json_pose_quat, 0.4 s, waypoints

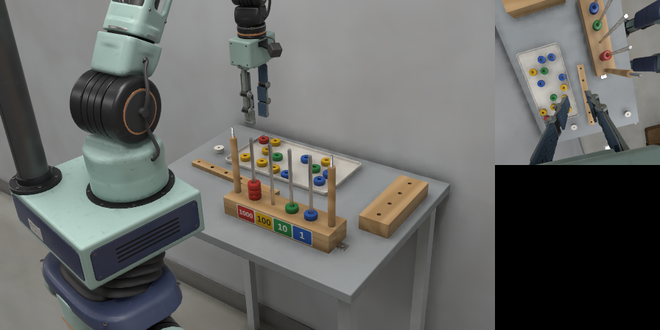R 468 173 195, -2 -1 -100, -98 -18 2, 39. Base. Camera -379 -819 781, 55 68 -49, 75 -66 -7
{"arm": {"position": [0.468, 0.173, 0.195], "rotation": [0.008, 0.767, -0.642, -0.003], "gripper": 0.039}, "base": [0.000, 0.000, 0.000]}

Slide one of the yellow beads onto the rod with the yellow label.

{"arm": {"position": [0.569, 0.260, 0.100], "rotation": [0.003, 0.767, -0.642, -0.001]}}
